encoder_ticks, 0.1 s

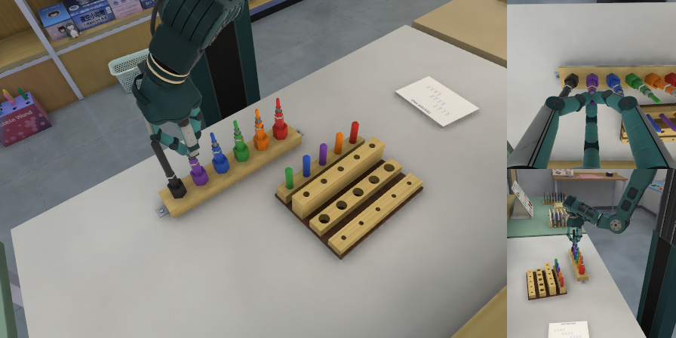R joints 41 12 96 -40 -99 -108, 316 -301 125, 0 -1 -100, 55 83 0, 1, tips 0 -8 151, 9 5 151, -7 4 151. Torso joints 817. Camera 746 -411 546, -56 31 -77, 59 80 -11
2518,2187,3144,1589,920,824,1,0,-8,151,9,5,151,-7,4,151,817

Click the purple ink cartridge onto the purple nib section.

2518,2188,3144,1590,918,822,2,0,4,144,-7,-5,140,9,-5,140,817
